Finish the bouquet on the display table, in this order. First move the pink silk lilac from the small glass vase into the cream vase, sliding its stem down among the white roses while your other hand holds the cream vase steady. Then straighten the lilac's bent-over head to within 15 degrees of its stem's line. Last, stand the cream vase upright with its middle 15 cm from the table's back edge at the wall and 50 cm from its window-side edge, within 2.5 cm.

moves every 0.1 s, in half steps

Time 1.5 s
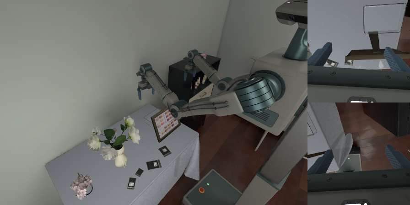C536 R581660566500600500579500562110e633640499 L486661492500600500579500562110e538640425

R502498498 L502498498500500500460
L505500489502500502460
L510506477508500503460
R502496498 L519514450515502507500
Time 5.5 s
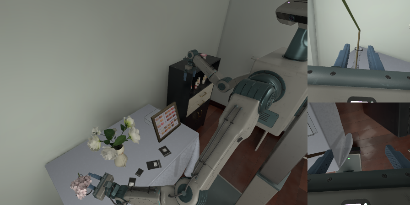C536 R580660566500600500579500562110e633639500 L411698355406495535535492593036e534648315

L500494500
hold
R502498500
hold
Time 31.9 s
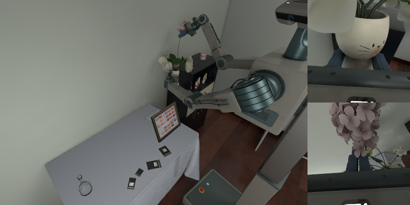C536 R552579593425560528566565537003e631606521 L550660575538516591593500462053e565636441

R497584472508500497500
R497582472510500499500
R499582472512500499500
R497582472512500499500
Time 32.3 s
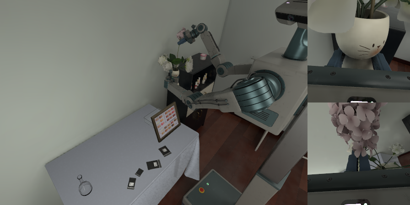C536 R552593590426560531567563540003e633618516 L550660575537516591593500462053e565636442

R497580472512500497500
R497578472512500497500
R497570474512500497500
R500564478510500497500
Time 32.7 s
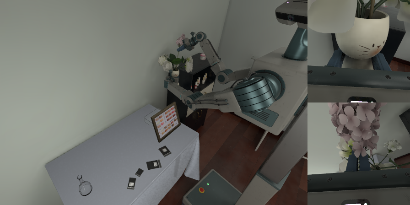C536 R551606586427559534568559544003e634629509 L550660575538516591593500462053e565636442

R500558482510500497500
R500552484508498497500
R499548486508498499500
R499540488508500499500
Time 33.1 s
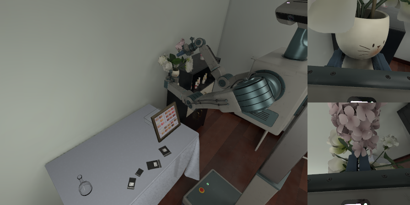C536 R551615584427558537568556547003e635636505 L550660575538516591593500462053e565636442

R499528490
hold
hold
R501498494
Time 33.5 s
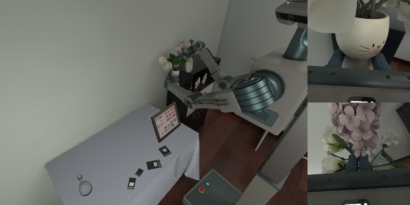C536 R550619584428557538569555548003e636639503 L550660575538516591593500462053e565636442

hold
hold
R501492490508500499500
R501488486516500498500
R500482480526500497500
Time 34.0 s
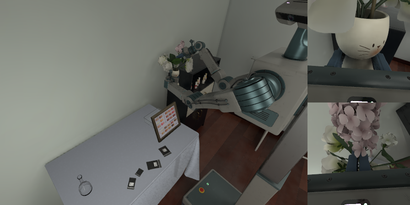C536 R551619583428557540569553549003e636640502 L550660575537516591593500462053e564636442

R500478476532498497500
R497478474534498495500
R499478474534500495500
R497478474536500494500
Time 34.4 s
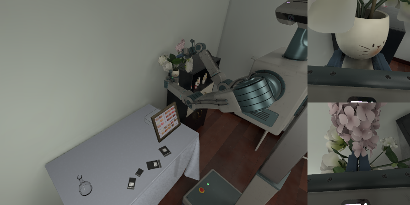C536 R550616580429551548570542558003e634643496 L550660575538516591593500462053e564636442

R497482472536500494500
R495482472535500492500
R495482470535502490500
R495484470535502490500
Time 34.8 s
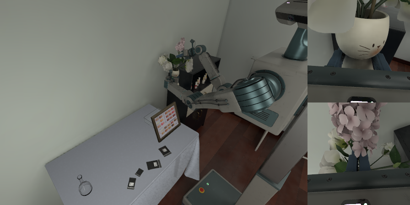C536 R549614577431544557571528565003e631647489 L550660575538516591593500462053e564636442

R495486470535502490500
R495488470533500491500
R495488470533500491500
R495490468533500491500
